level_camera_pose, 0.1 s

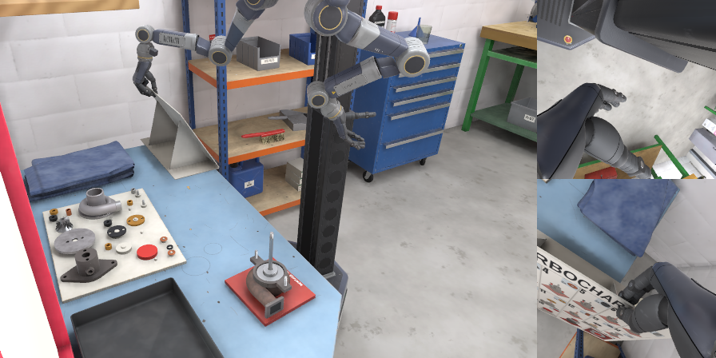R -461 621 1755, 42 87 25, -75 49 -45, 0, tips 15 40 124, 24 51 126, 6 52 125, -10 43 56, -22 42 51. L 359 599 1398, 99 14 5, 15 -96 -25, 96, tips 15 12 123, 21 -106 124, 4 -106 125, -13 -107 122, -28 -104 102. Base. Camera 869, 2 50 86, 100 -3 0
R385655689542587525425549455000t500500500i500500500m500500500r500500500l500500500 L590650600599514505515404475096t500500500i500500500m500500500r500500500l500500500 B500500500

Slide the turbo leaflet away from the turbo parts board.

R382655694542587525425549455000t505535480i493478488m499486492
